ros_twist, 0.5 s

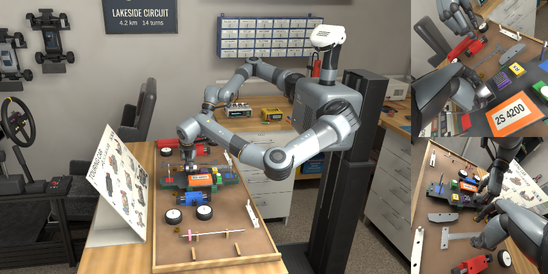R 533 -135 135, 0 0 -100, 58 82 0, 23, tips 17 19 124, 26 74 125, 6 44 75, -13 40 66. L 612 31 84, 0 12 -99, -3 99 12, 29, tips 16 -25 123, 26 -70 125, 6 -71 124, -14 -42 56. Base. Camera 670 1166 737, -10 -91 -41, -99 10 1

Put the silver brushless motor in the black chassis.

right_twist: {linear: {x: 0.000, y: 0.000, z: 0.000}, angular: {x: 0.00, y: 0.00, z: 0.00}}
right_gripper: {position: 0.023}
right_thumb: {thumb_x: 0.000, thumb_y: 0.000, thumb_z: 0.000}
right_index: {index_x: 0.000, index_y: 0.000, index_z: 0.000}
right_middle: {middle_x: 0.000, middle_y: 0.000, middle_z: 0.000}
right_ring: {ring_x: 0.000, ring_y: 0.000, ring_z: 0.000}
left_twist: {linear: {x: 0.002, y: -0.001, z: -0.016}, angular: {x: -0.03, y: -0.03, z: 0.00}}
left_gripper: {position: 0.014}
left_thumb: {thumb_x: 0.000, thumb_y: 0.000, thumb_z: 0.000}
left_index: {index_x: 0.000, index_y: 0.000, index_z: 0.000}
left_middle: {middle_x: 0.000, middle_y: 0.000, middle_z: 0.000}
left_ring: {ring_x: 0.000, ring_y: 0.000, ring_z: 0.000}
cmd_vel: {linear: {x: 0.000, y: 0.000}, angular: {z: 0.000}}
